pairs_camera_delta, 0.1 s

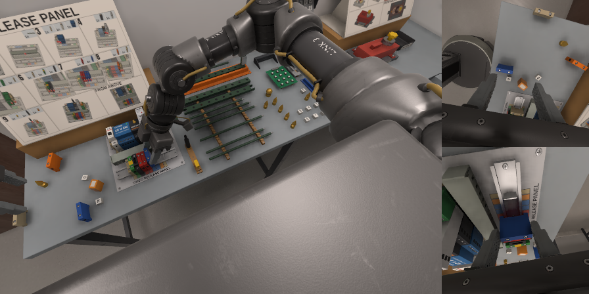R -223 20 597, -42 65 63, 52 75 -41, 49. L -441 104 413, 0 49 87, -44 -78 44, 59. Base. Camera 1387, 0 -48 -88

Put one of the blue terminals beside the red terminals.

R: position x=-1 y=+4 z=+5 grip=-14 | L: position x=+0 y=+0 z=+0 | base forward=+0 left=+0 turn_left=+0.0
